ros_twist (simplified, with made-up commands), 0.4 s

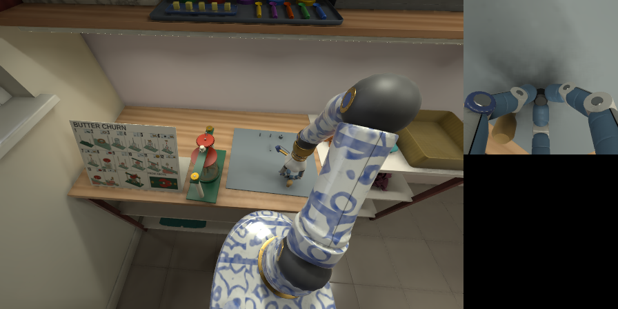R 422 -77 30, 0 0 -100, 34 -94 0, 11, tips 0 -14 146, 12 7 146, -11 7 146. Base. Camera 13 156 736, 58 4 -81, 7 -100 0

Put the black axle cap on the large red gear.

twist: {linear: {x: 0.000, y: 0.000, z: 0.032}, angular: {x: 0.00, y: 0.00, z: 0.00}}
gripper: {position: 0.000}
thumb: {thumb_x: 0.000, thumb_y: 0.000, thumb_z: 0.000}
index: {index_x: 0.000, index_y: 0.000, index_z: 0.000}
middle: {middle_x: 0.000, middle_y: 0.000, middle_z: 0.000}
cmd_vel: {linear: {x: 0.000, y: 0.000}, angular: {z: 0.000}}
